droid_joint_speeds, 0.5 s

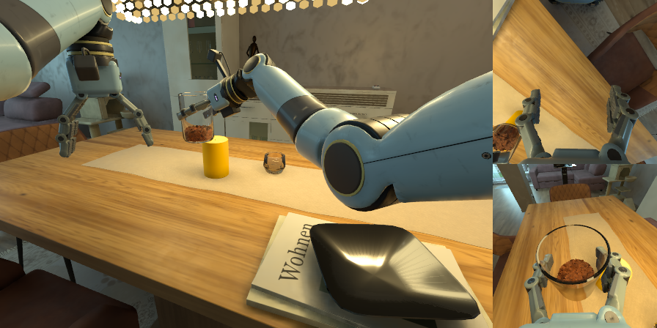R joints 57 3 57 42 -58 138, 810 -152 225, 74 52 -42, 58 -82 1, 79. L joints 74 -21 41 -7 -114 17, 632 29 201, -4 0 -100, 0 100 0, 104. Torso joints 375. Camera 162 -36 334, 86 -36 -37, -39 -92 0

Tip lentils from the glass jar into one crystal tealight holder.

[0.00, 0.00, 0.02, -0.01, -0.01, 0.01, 0.55, -0.01, 0.00, 0.01, 0.00, 0.00, 0.00, 0.00, 0.000]
